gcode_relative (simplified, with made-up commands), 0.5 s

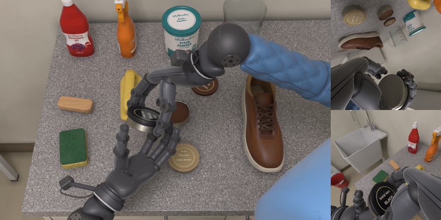R 422 -92 263, -16 68 -71, 93 -14 -35, 68, tips 16 8 124, 28 94 124, 6 91 124, -14 42 56. L 417 -79 251, 19 -61 77, 15 79 59, 94, tips 17 8 123, 29 -102 125, 6 -103 125, -18 -102 121. Camera 95 163 932, 40 -37 -84, -70 -71 -2

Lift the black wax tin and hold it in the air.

T1 G91 G1 X0.0 Y0.0 Z0.0 A0.0 B0.0 C0.0 S53.1
T2 G91 G1 X2.4 Y-1.2 Z0.7 A1.7 B0.3 C0.0 S55.0
T2 M100 (thumb) 0.2 -13.4 0.7
T2 M100 (index) -1.4 13.8 0.3
T2 M100 (middle) 0.0 19.8 0.0
T2 M100 (ring) 2.0 19.3 0.0
